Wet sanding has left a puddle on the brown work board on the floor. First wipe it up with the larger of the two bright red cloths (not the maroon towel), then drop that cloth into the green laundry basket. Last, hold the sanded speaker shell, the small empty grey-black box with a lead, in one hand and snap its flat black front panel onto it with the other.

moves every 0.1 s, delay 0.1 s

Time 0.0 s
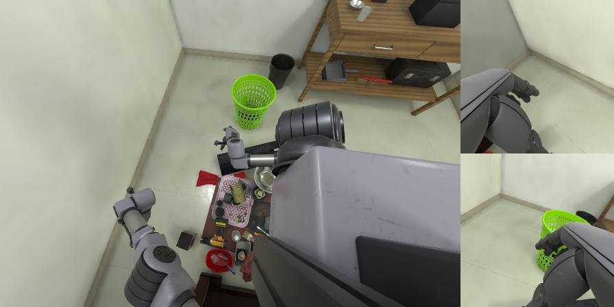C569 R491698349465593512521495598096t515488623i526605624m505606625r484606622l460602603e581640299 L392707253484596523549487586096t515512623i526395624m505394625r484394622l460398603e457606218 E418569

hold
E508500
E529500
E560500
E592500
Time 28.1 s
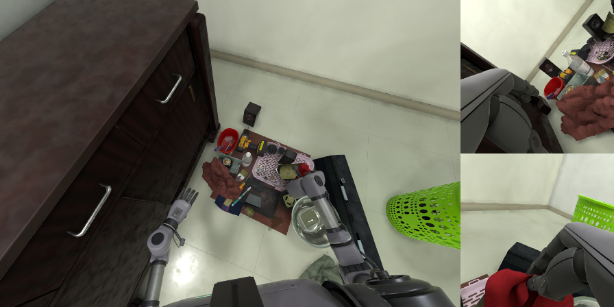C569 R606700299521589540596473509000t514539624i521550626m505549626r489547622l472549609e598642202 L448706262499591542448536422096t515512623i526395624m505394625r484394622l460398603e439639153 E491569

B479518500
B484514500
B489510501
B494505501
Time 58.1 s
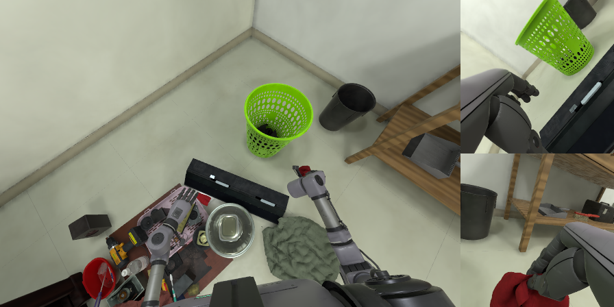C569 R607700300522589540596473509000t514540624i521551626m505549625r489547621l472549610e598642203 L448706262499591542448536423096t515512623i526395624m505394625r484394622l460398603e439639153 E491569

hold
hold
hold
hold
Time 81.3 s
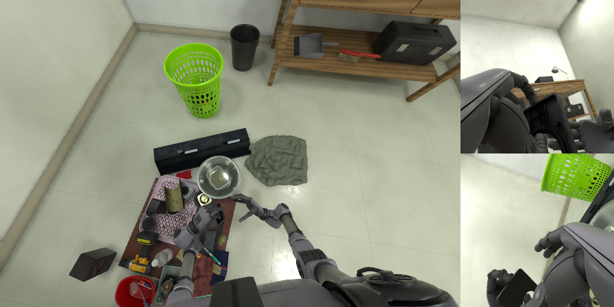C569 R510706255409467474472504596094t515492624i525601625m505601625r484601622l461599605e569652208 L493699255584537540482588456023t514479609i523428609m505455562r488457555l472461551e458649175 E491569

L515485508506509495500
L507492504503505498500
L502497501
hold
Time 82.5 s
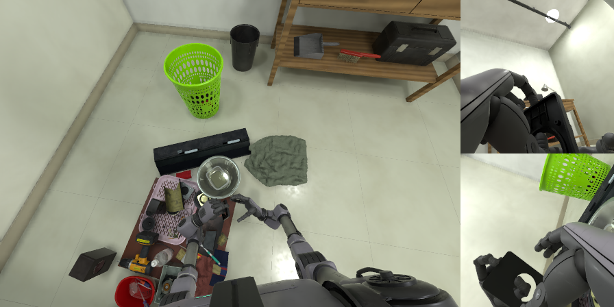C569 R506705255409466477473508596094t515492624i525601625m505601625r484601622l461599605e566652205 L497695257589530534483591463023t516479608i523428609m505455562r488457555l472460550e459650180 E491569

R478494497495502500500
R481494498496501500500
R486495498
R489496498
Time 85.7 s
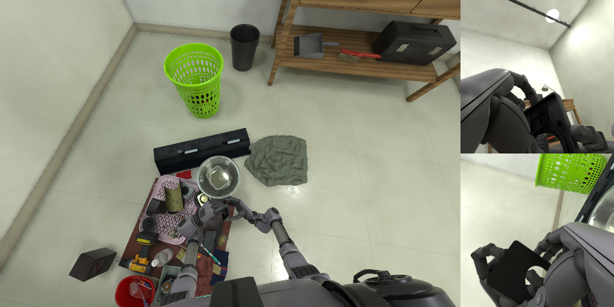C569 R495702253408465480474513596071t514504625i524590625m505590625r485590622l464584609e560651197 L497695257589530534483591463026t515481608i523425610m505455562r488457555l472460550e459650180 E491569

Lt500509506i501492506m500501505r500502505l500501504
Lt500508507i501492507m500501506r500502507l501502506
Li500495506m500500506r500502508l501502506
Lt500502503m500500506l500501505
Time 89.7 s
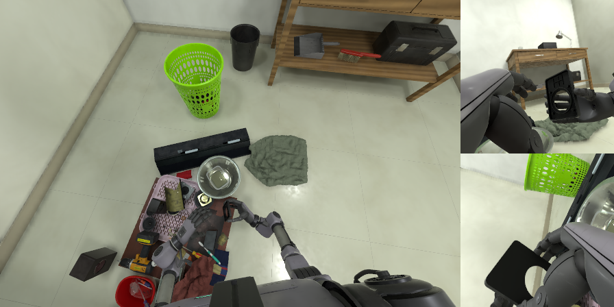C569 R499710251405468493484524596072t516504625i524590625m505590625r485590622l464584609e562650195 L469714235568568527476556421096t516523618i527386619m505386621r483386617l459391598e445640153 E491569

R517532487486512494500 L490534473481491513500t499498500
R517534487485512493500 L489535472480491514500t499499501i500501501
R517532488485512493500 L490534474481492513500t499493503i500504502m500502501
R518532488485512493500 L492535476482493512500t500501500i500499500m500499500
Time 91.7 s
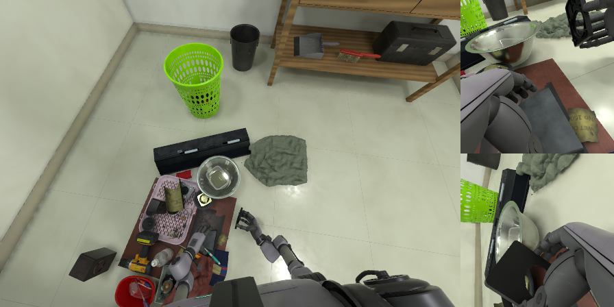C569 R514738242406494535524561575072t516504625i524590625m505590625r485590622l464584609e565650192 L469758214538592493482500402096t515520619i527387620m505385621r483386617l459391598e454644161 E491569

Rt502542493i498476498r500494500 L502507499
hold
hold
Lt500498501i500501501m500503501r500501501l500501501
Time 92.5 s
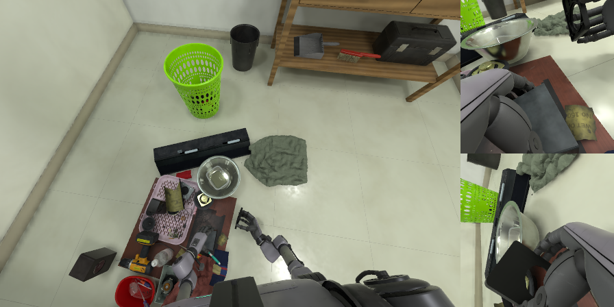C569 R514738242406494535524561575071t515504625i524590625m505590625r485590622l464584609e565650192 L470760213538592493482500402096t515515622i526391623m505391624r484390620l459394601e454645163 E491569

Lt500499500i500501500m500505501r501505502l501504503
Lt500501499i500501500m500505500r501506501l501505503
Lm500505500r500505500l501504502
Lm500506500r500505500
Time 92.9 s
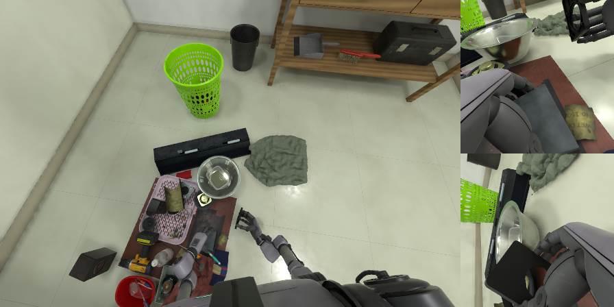C569 R514738242406494535524561575071t515504625i524590625m505590625r485590622l464584609e565650192 L470760213538592493482500402096t515516621i526392623m505398625r484397622l461400604e454645163 E491569

Lm500506500r500505500
Lm500506500r500505500l500499500
Lm500506500r500505500
Lm500505500r500505500
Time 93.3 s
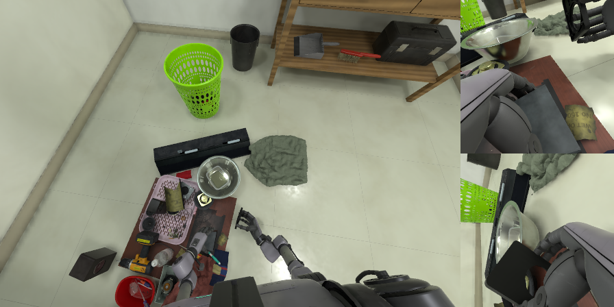C569 R514738242406494535524561575071t515504625i524590625m505590625r485590622l464584609e565650192 L470760213538592493482500402096t515517621i526392623m505404625r485403622l461400604e454645163 E491569

Lt500493502i500503501m500502500r500501500l500502501
Lt501476505i499511503m500505500r500499500l501504502
Lt501460504i499519504m500510500l501504502
Lt501461502i499520504m500515500
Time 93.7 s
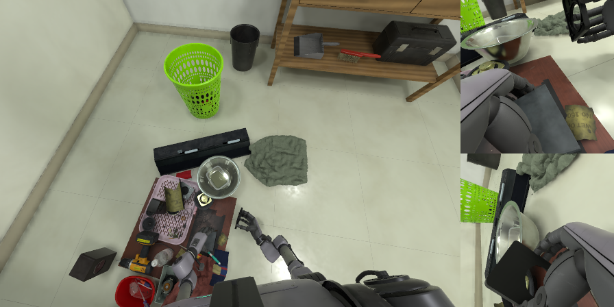C569 R514738242406494535524561575071t515504625i524590625m505590625r485590622l464584609e565650192 L470760213538592493482500402092t515507623i526397625m505403625r485404622l461404606e454645163 E491569

Lt501462501i498528503m500527497l500502501
Lt502458501i498528503r500504500l501504502
Rt504541493i498476498r500493500 Li498528503r501507500l501507503
Li498526503r501508500l501507502
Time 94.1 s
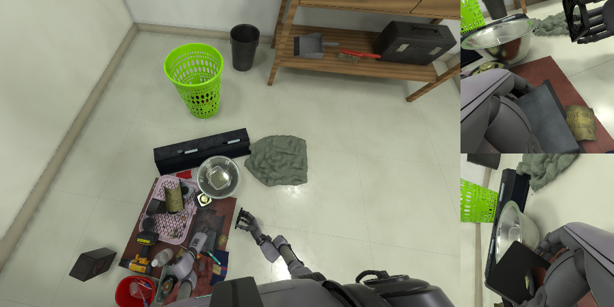C569 R514738242406494535524561575072t515504625i524590625m505590625r485590622l464584609e565650192 L470760213538592493482500402091t514507623i525399625m505404626r485406622l462408608e454645163 E491569

hold
hold
L500499499
L500495499
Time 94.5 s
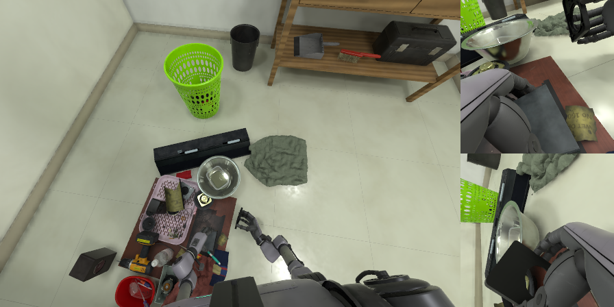C569 R514738242406494535524561575072t515503625i524590625m505590625r485590622l464584609e565650192 L470760213538592493482500402090t514508623i525400625m505404626r485407622l464416611e454645162 E491569

L500488500500499500500
L500482500501499499500
L500475499502499499500
L499468499504499499500t504455501i498524502
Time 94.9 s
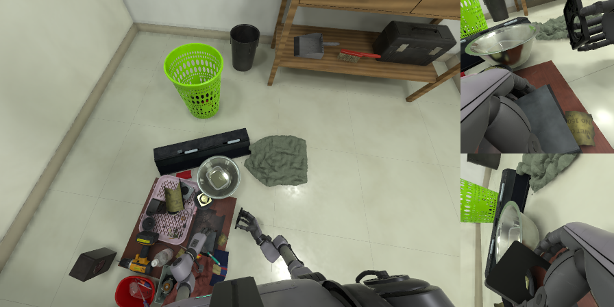C569 R514738242406494535524561575072t515503625i524590625m505590625r485590622l464584609e565650192 L470752213539592495483502402090t514508623i525400625m505405626r485407622l464416611e454641155 E491569

L499465499505498499500
L501465501506498498500
L504471507509500497500
L508479515513502496500
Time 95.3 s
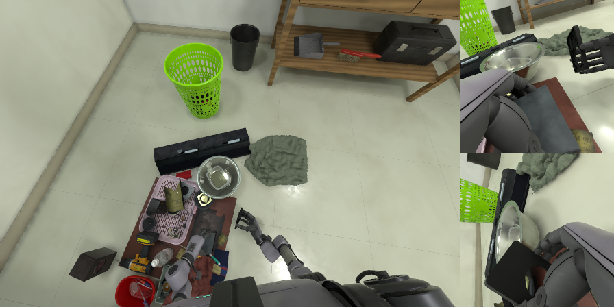C569 R514738242406494535524561575072t515503625i524590625m505590625r485590622l464584609e565650193 L470737215541591504484512402090t514508623i525400625m505405626r485407622l464416611e455634145 E491569

L512488524517504494500
L515496531520505493500
L516501535522505493500
L516502536523505494500
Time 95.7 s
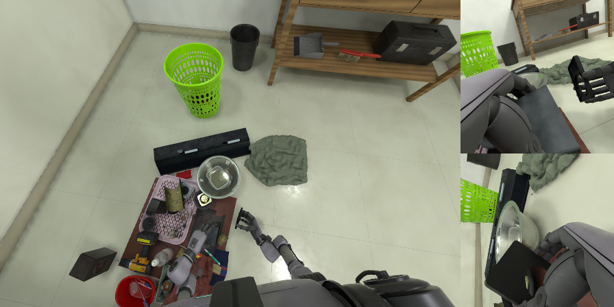C569 R514738242406494535524561575072t515503625i524590625m505590625r485590622l464584609e565650192 L477734227550582527480541411090t514508623i525400625m505405626r485407622l464416610e458640154 E491569

L516502536523505495500
L516502535522504496500
L513500530519503497500t503456501i499524502r500505501
L511498525515502497500
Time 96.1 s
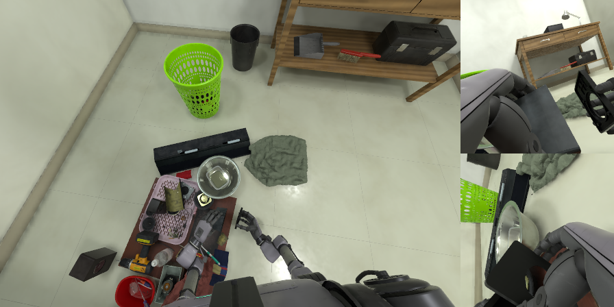C569 R514738242406494535524561575072t515503625i524590625m505590625r485590622l464584609e565650192 L484734244557566549479569431090t514508623i525400625m505405626r485408622l464416610e458649175 E491569

Ri499476498r499494500 L507498516510501498500
Ri499476498r499494500 L504498509506501499500t503457501i499524502r499504500
Ri499476498r499494500 L502499502
Ri499476498r499494500
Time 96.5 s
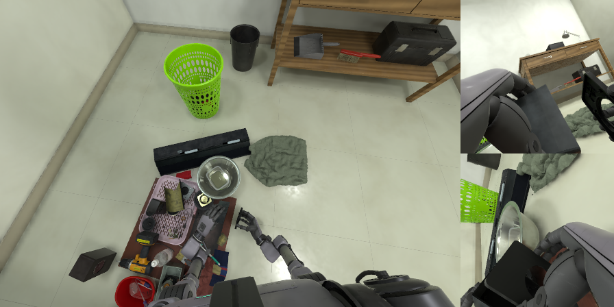C569 R514738242406494535524561575072t515503625i524590625m505590625r485590622l464584609e565650192 L486733249559559555480577439090t515508623i525400625m505405626r485408622l464416610e458651185 E491569

Ri499476498r499494500 L500501499
Ri499476498r499494500
Ri499476498r499494500 Li499524502r499504500
Ri499476498r499494500 Li499524502r499504500
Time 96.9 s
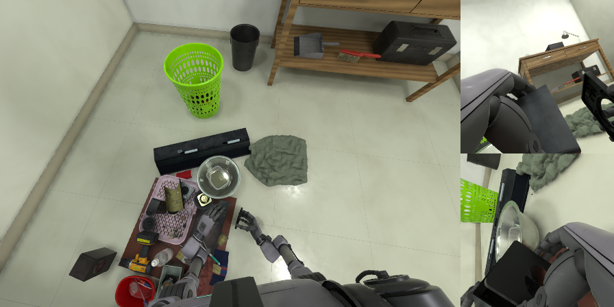C569 R514738242406494535524561575072t515503625i524590625m505590625r485590622l464584609e565650192 L486733249559559555480577439090t515508623i525400625m505405626r485408622l464415610e458651185 E491569

Ri499476498r499494500 Li499524503r499504500
Ri499476498r499494500 Li499524503r499504500
R498500501i499476498r499494500 Li499524503r499505500
R493499503499500500500i499476498r499494500 Li499525502r499505500
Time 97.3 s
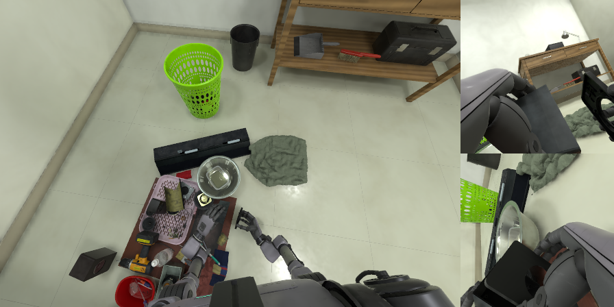C569 R514738242406494535524561575072t515503625i524590625m505590625r485590622l464584609e565650192 L486733249559559555480577439090t515508623i525400625m505405626r485408622l464415610e458651185 E491569

R485499507i499476498r499494500 Li499525502r499505500
R477498510498500500500i499476498r499494500 Li499524502r499505500
R474498511498500500500i499476498r499494500 Lt502458502i499524503r499505501
R476498509498500500500i499476498r499494500 Li499524503r499505501
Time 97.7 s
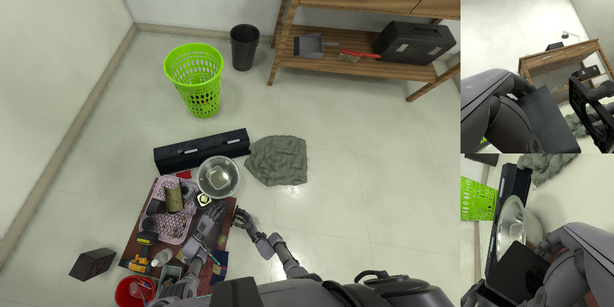C569 R505737246406495535524563574072t515503625i524590625m505590625r485590622l464584609e560649191 L486733249559559555480577439090t515508623i525400625m505405626r485408622l464415610e458651185 E491569

R482499507i499476498r499494500 Li499524503r499504500
R491500504i499477498r499494500 Li499524502r499503500
R496500501i499477498r499494500 Li499524502r499503500
R499500500t504541493i499476498r499494500 Li499524502r499504500
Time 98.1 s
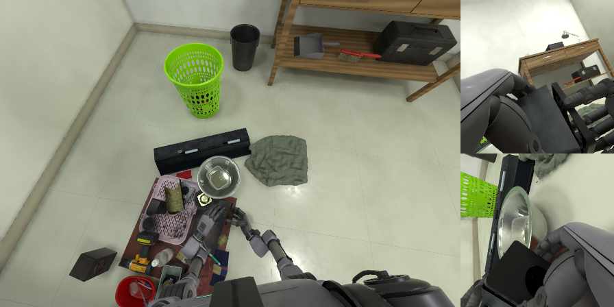C569 R500737248406495535524564573072t515504625i524590625m505590625r485590622l464584609e557650192 L486733249559559555480577439091t514509623i525401625m505405626r485408622l464415610e458651185 E491569

R500500500i499476498r499494500 Li499523502r499504500
Ri499476498r499494500 Li499523502r499504500
Ri499476498r499494500 Li499523502r499504500
R499500500i499476498r499494500 Li499523502r499504500
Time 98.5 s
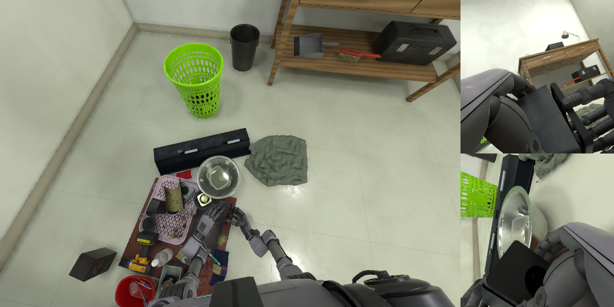C569 R500737248406495535524564573072t516504625i524590625m505590625r485590622l464584609e557650192 L486733249559559555480577439091t514509623i525401625m505405626r485408622l464415610e458651185 E491569

R498500501500500499500i499476498r499494500 Li500523502r499504500
R497500501i499476498r499494500 Li500523502r499504501
R497500501i499476498r499494500 Lt503458502i500523502r499504501
R497500501t503541493i499476498r499494500 Li500523503r499504500
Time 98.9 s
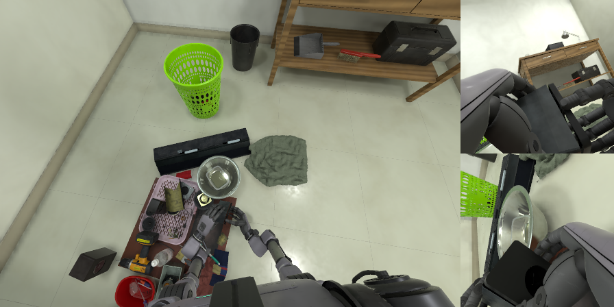C569 R498737248406496535524564573072t516503625i524590625m505590625r485590622l464584609e556650192 L486733249559559555480577439091t514509623i525401625m505405626r485408622l464414610e458651185 E491569

R497499502i499476498r499494500 L501500500i500523503r499503500
R497499502i499476498r499494500 L502500499i500523502r498503500
R496500501i499476498r499494500 L504500498i500524502r499504500
R495500502i499476498r499494500 L506500498i500524502r499504500
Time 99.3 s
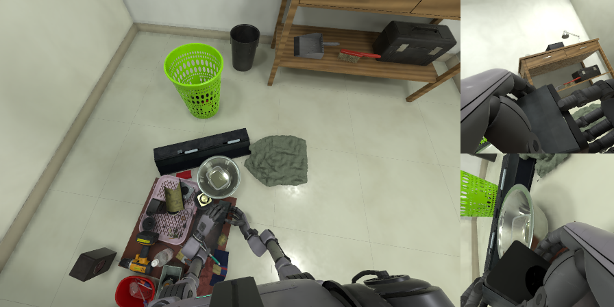C569 R498737249406496535524564573072t516503625i524590625m505590625r485590622l464584609e556650193 L486733249559559555480577439091t513509623i525401625m505405626r485407622l464414610e458651185 E491569

R494499503i499476498r499494500 L507500498i500523502r499504500
R492498503i499476498r499494500 L508500498i500523502r499505501
R491498504i499476498r499493500 L508500497t507459502i500522502r498505501
R490498504i499476498r499493500 L509501497i500522502r498505501
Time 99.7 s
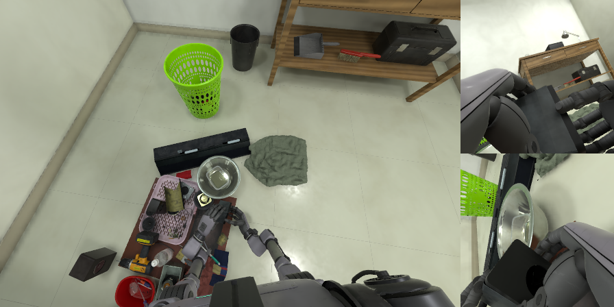C569 R497737249406496534524564573071t516504625i524590625m505590625r485590622l464584609e555650193 L487733248559559555480577439090t510508623i525401625m505405626r485407622l464414610e459651184 E491569

R488498504i499476498r499493500 L511501497t509459502i500522502r498504500
R488498505t502542493i498476499r500494500 L511500497t506452501i498523502m500521497
hold
L511501497
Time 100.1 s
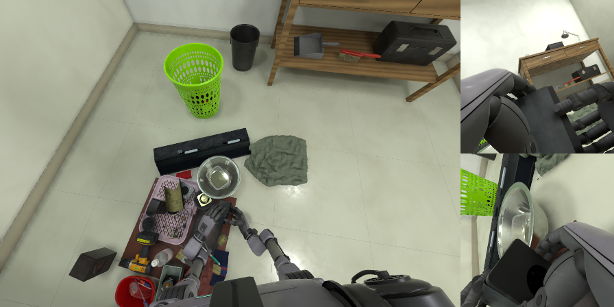C569 R497737249406496534524564573071t515504624i524590625m505591625r485591622l464584609e555650194 L487733248558560555480577439090t506508622i525401625m505404626r485405622l464414610e459651184 E491569

hold
hold
hold
R491497504 L507501498
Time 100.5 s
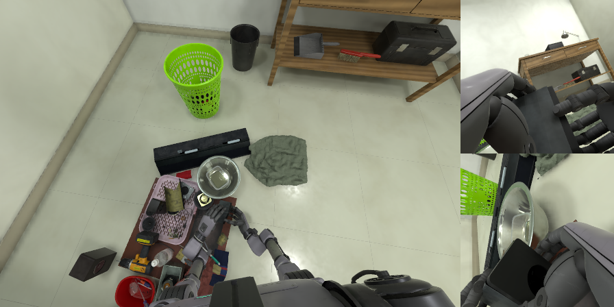C569 R497738249406496534523564573071t514504624i524591625m505591625r485591622l464584609e555650194 L487733248558559555480577439090t504507622i525401625m505404625r485405622l464414610e459651184 E491569

R493497503 L505501499
R495498502 L504501500
R497498501 L502500500t509453501i498524502
R499498501 L501500500
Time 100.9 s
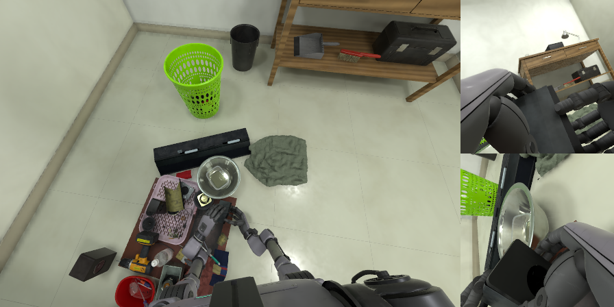C569 R497737249406496534524564573071t514504624i524591625m505591625r485591622l464584609e556650193 L487733248559559555480577439090t508507623i525401625m505403625r485405622l464414610e458651185 E491569

R500499500 L500501500t505454501
R501500500 L499501501
R501500500 L498500501
L498500501t503454501i498525503
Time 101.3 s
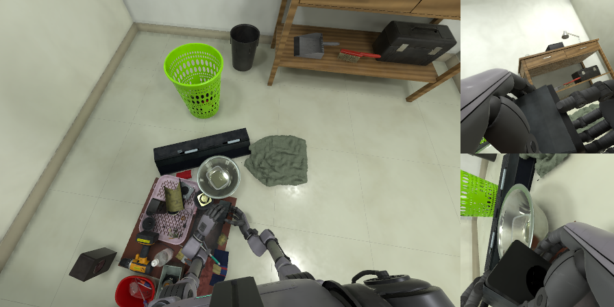C569 R498737249406496535524564573072t514504624i524590625m505591625r485591622l464584609e556650192 L486733249559559555480577439090t509507623i525400625m505403625r485405622l464414610e458651185 E491569

hold
Lt501454500i498525502
hold
Rt502532497i499482500m500491499r500496500
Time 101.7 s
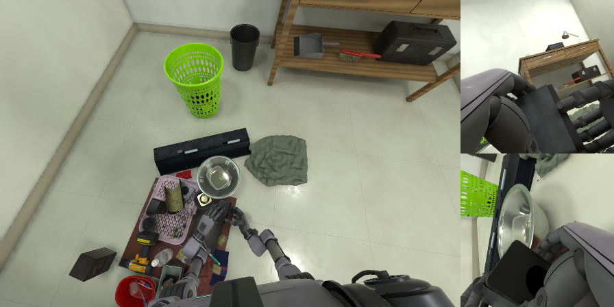C569 R498737249406496535524564573072t514504624i524590625m505591625r485591622l464584609e556650192 L486733249559559555480577439090t508506623i525400625m505403625r485405622l464414610e458651185 E491569

Rt501511500i500494500m500497500r500499500
Rt500499500i500501500m500501500r500501500 Lt501455500i499526502r501506500
Rl500501500 Li499526502r501506500
Ri500501500m500501500r500501500l500502500 Li499525502r501506500
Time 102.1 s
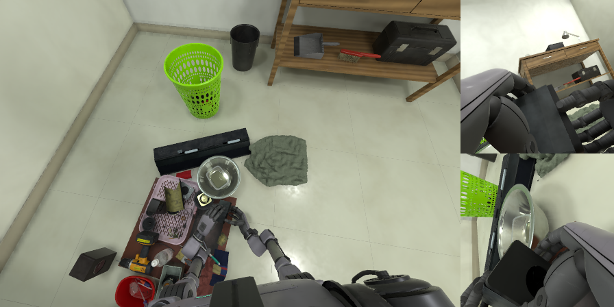C569 R498737249406496535524564573076t514501624i525592625m505593625r485592622l464585609e556650192 L486733249559559555480577439089t506506623i525400625m505403625r485405622l464414610e458651185 E491569

Rt501500500r500501500 Li499525503m501524498r501506501
Rt500498500i500502500m500503500r500503500l499503500
Rt500492500i501506500m500507500r499506500l499503500 Li499525503r501507501
Rt500491500i501507501m500509500r499509500l498508497 Li499526503r501506500
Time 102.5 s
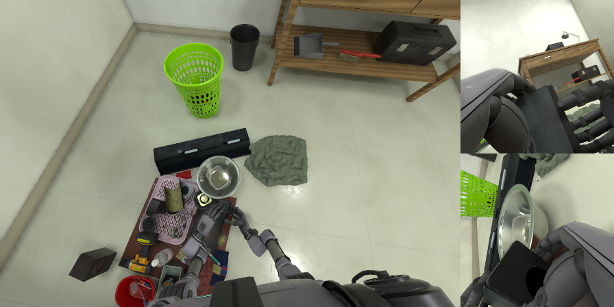C569 R498737249406496535524564573082t514499624i525595625m505596626r485595622l463589609e556650192 L486733249559559555480577439089t504506623i525400625m505402626r485404622l464414610e458651185 E491569

Rt501491499i501509499m500509499r499508500l498511495
Ri500504500m500505500r499506500
Rt501498500m500501500r500502500l499506497
Rl499505498 Lt506456501i498526502r501507501
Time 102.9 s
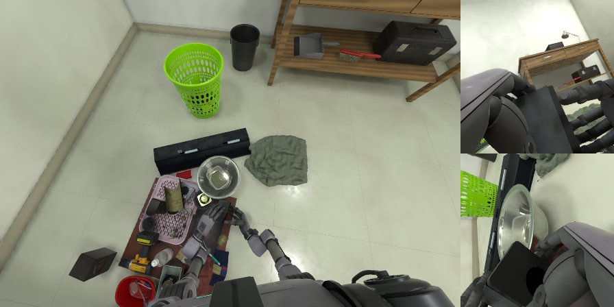C569 R498737249406496535524563573096t515490624i526603625m505604625r484604622l462596606e556650192 L486733249559559555480577439089t504506623i525400625m505402626r485404621l464414610e458651185 E491569

hold
R501500500
R504500499
R509500496
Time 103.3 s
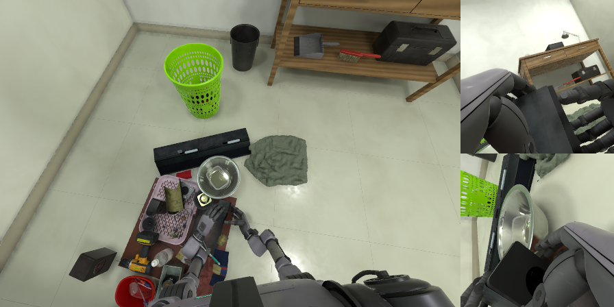C569 R499737249406496535524563573096t515490624i526603625m505603625r484603622l461599605e556650192 L486733249559559555480577439089t504506623i525400625m505403626r485404622l464414610e458651185 E491569

R521498492
R532495488 Lt507456501i498525502
R539491486
R540489485
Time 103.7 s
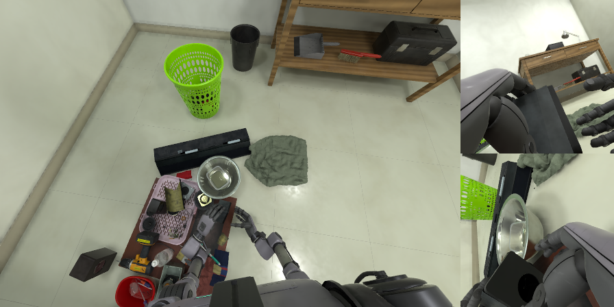C569 R511735244406496534524564573096t515490624i526603625m505603625r484603622l461599605e564647184 L486733249559559555480577439090t505506623i525400625m505403626r485404622l464414610e458651185 E491569

R530490488
R517493493501500500500
R506496498
hold
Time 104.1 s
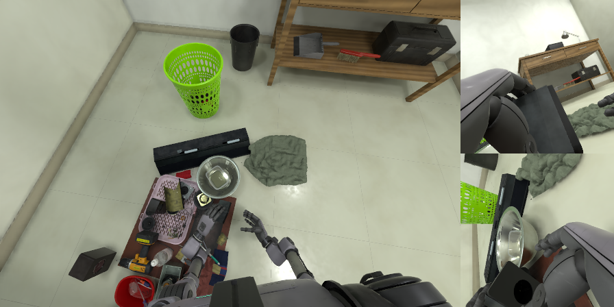C569 R520731240406496534524563574096t515490624i526603625m505603625r484603622l461599605e570644179 L486733249559559555480577439090t506506623i525400625m505403626r485404622l464414610e458651185 E491569

hold
hold
hold
hold
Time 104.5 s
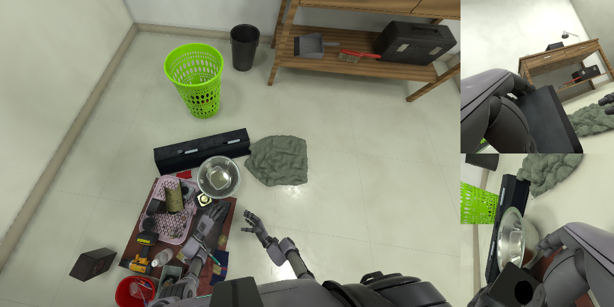C569 R520731240406496534524563574096t515490624i526603625m505603625r484603622l461599605e570644179 L486733249559559555480577439090t506506623i525400625m505403626r485404622l464414610e458651185 E491569

L498502497497500501500
L495505494493499501500
L491510487487499501500
L489513482481498502500
